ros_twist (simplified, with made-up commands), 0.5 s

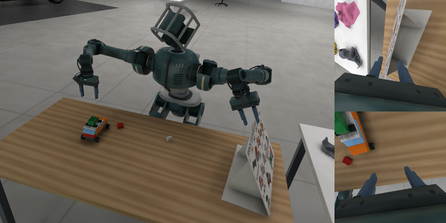R 408 -360 147, -1 1 -100, 21 -98 -1, 76. L 416 525 279, -1 50 -87, 3 -87 -50, 41. Base. Camera 1407 548 828, -80 -33 -50, -42 90 7

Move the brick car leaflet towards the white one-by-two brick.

right_twist: {linear: {x: 0.000, y: 0.000, z: 0.000}, angular: {x: 0.00, y: 0.00, z: 0.00}}
right_gripper: {position: 0.076}
left_twist: {linear: {x: -0.002, y: 0.035, z: -0.059}, angular: {x: 0.00, y: 0.00, z: 0.00}}
left_gripper: {position: 0.001}
cmd_vel: {linear: {x: 0.000, y: 0.000}, angular: {z: 0.000}}
